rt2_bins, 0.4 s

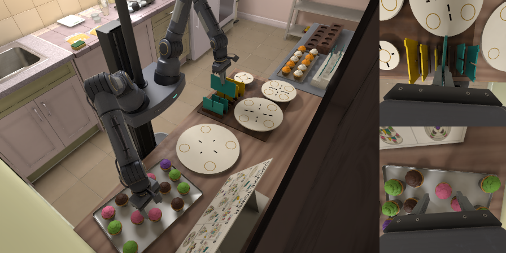R 532 -526 93, 17 0 -99, 0 -100 0, 69. L 401 225 167, 18 -1 -98, -5 -100 0, 4. Base. Camera 920 -751 988, -42 53 -73, 81 58 -4

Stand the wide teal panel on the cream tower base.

0 128 128 128 128 128 128 95 137 100 168 128 128 73 255 128 128 128
